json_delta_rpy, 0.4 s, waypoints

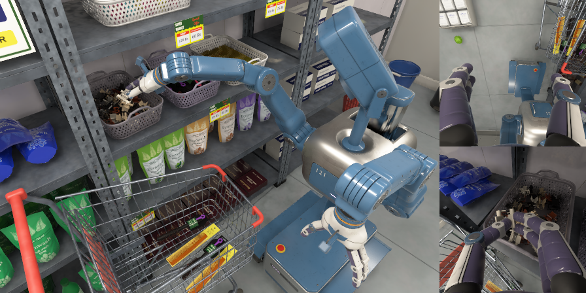R 631 -556 1126, 43 -72 -54, -86 -51 0, 1, tips 0 -10 144, 12 8 146, -12 8 146. L 550 225 1041, 0 0 -100, 0 -100 0, 126, tips 0 75 145, 12 -74 147, -12 -74 147. Camera 973 342 1706, -47 -57 -68, -77 64 0

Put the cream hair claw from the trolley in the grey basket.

{"right": {"position": {"x": 8.0, "y": -109.8, "z": -47.2}, "rotation": {"roll": -1.4, "pitch": -0.7, "yaw": 3.4}, "thumb": {"thumb_x": 0.0, "thumb_y": 7.5, "thumb_z": -3.5}, "index": {"index_x": 0.0, "index_y": -7.6, "index_z": -3.0}, "middle": {"middle_x": 0.0, "middle_y": -5.8, "middle_z": -2.0}}, "left": {"position": {"x": 0.2, "y": -0.3, "z": 0.0}, "rotation": {"roll": 0.0, "pitch": -0.1, "yaw": 0.0}}}
